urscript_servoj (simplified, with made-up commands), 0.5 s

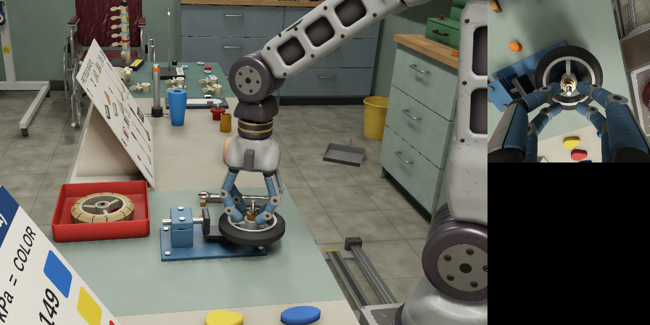R joints 35 1 128 0 51 167, 620 -210 86, 0 0 -100, -93 38 0, 23, tips 18 -19 146, 18 20 147, -18 19 146, -18 -19 147. Torso joints 219. Camera 805 630 551, -18 -90 -39, -98 18 4
servoj([0.6123, 0.0219, 2.2304, 0.0023, 0.8909, 2.9128])
rq_move(208)
set_thumb([0.018, -0.019, 0.146])
set_index([0.018, 0.020, 0.147])
set_middle([-0.018, 0.019, 0.146])
set_ring([-0.018, -0.019, 0.147])
set_torso([0.219])

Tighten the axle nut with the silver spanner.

servoj([0.6512, -0.0686, 2.1493, -0.0154, 1.0114, 2.4381])
rq_move(192)
set_thumb([0.018, -0.023, 0.146])
set_index([0.018, 0.024, 0.147])
set_middle([-0.018, 0.024, 0.146])
set_ring([-0.018, -0.024, 0.147])
